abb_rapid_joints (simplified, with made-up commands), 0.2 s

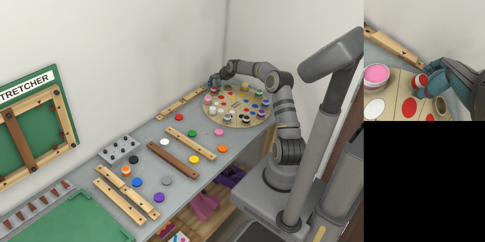R joints 46 47 26 70 -8 30 -11, 607 -257 28, 4 6 -100, 96 -27 2, 45, tips 13 10 104, 18 68 105, 4 68 105. Torso joints 496. Base. Camera -224 878 1019, 52 -55 -65, -74 -68 -1
MoveAbsJ [46.1,47.0,25.8,70.4,-8.4,29.6,-11.2], v10, fine, tool0;
g_MoveTo 45.2;
Set_thumb [12.8,10.2,104.5];
Set_index [18.0,67.8,105.3];
Set_middle [3.5,68.2,105.2];
Set_torso [495.5];
Set_base [0.0,0.0,0.0];

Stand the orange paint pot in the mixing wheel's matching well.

MoveAbsJ [46.2,45.8,26.3,70.2,-8.2,31.1,-11.4], v40, fine, tool0;
g_MoveTo 45.1;
Set_thumb [12.9,9.5,104.5];
Set_index [18.0,67.6,105.3];
Set_middle [3.8,68.1,105.2];
Set_base [-0.1,-0.1,0.0];
